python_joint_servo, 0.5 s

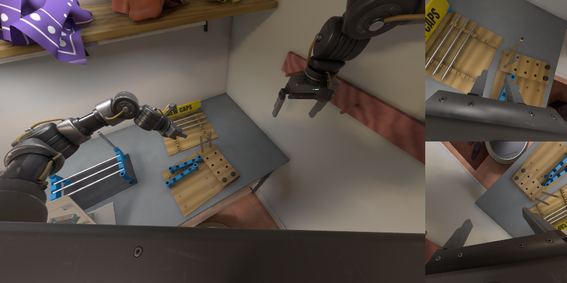R joints 130 34 -119 115 -71 26 167, 495 -254 440, 0 0 -100, 0 100 0, 110. L joints 60 39 -66 104 -64 -25 -92, 580 162 214, 34 -40 -85, -76 -65 0, 37. Torso joints 887. Base. Head 1 54. Camera 144 2 774, 57 1 -82, 2 -100 0
right.servo_j([2.267, 0.590, -2.077, 2.010, -1.247, 0.457, 2.920])
right.gripper.move(0.110)
left.servo_j([1.051, 0.686, -1.154, 1.819, -1.125, -0.429, -1.599])
left.gripper.move(0.037)
torso.move(0.887)
base.move(0.000, 0.000, 0.000)
head.move(0.025, 0.950)

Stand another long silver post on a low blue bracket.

right.servo_j([2.268, 0.588, -2.076, 2.011, -1.247, 0.457, 2.923])
left.servo_j([1.083, 0.449, -1.219, 1.683, -1.161, -0.530, -1.521])
